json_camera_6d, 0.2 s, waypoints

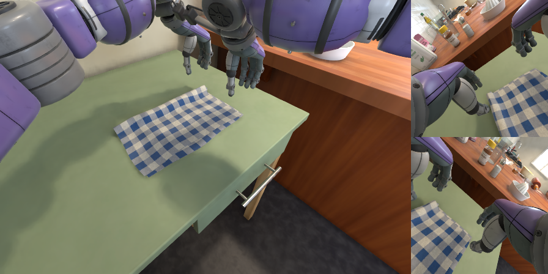R 84 -131 478, -3 73 69, 61 -53 59, 46, tips 15 16 124, 21 77 126, 4 78 126, -12 78 122. L -25 -210 555, -4 72 70, -74 45 -50, 47, tips 15 -16 125, 21 -77 126, 4 -77 125, -13 -78 122. Base. Head 6 46. Camera 1149, 0 -70 -72
{"right": {"position": [0.084, -0.131, 0.478], "rotation": [-0.791, -0.436, 0.429, 0.611, -0.532, 0.586], "gripper": 0.046, "thumb": [0.015, 0.016, 0.124], "index": [0.021, 0.077, 0.126], "middle": [0.004, 0.078, 0.126], "ring": [-0.012, 0.078, 0.122]}, "left": {"position": [-0.025, -0.210, 0.555], "rotation": [0.677, 0.531, -0.510, -0.735, 0.452, -0.505], "gripper": 0.047, "thumb": [0.015, -0.016, 0.125], "index": [0.021, -0.077, 0.126], "middle": [0.004, -0.077, 0.125], "ring": [-0.013, -0.078, 0.122]}, "base": [0.000, 0.000, 0.000], "head": [0.100, 0.800]}

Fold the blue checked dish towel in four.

{"right": {"position": [0.084, -0.131, 0.478], "rotation": [-0.791, -0.435, 0.430, 0.611, -0.532, 0.586], "gripper": 0.047, "thumb": [0.015, 0.015, 0.124], "index": [0.021, 0.077, 0.126], "middle": [0.004, 0.078, 0.126], "ring": [-0.012, 0.078, 0.122]}, "left": {"position": [-0.025, -0.210, 0.555], "rotation": [0.677, 0.531, -0.510, -0.735, 0.453, -0.505], "gripper": 0.046, "thumb": [0.015, -0.016, 0.125], "index": [0.021, -0.077, 0.125], "middle": [0.004, -0.077, 0.125], "ring": [-0.013, -0.079, 0.122]}, "base": [0.001, 0.011, -0.030], "head": [0.097, 0.800]}
